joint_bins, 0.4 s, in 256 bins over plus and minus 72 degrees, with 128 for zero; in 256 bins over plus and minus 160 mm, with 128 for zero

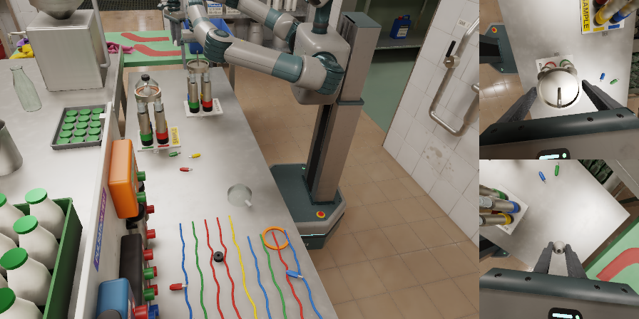R joints 111 45 -101 72 -78 98 -12, 693 -404 258, 0 0 -100, 62 -78 0, 31. L joints 103 -3 -85 76 102 -97 -1, 577 -141 242, 0 0 -100, 99 14 0, 117. Torso joints 600. Base. Camera 531 1359 888, -9 -77 -64, -100 9 4

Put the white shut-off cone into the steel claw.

129 128 129 132 129 129 133 52 136 127 132 121 134 122 125 232 129 128 128 128
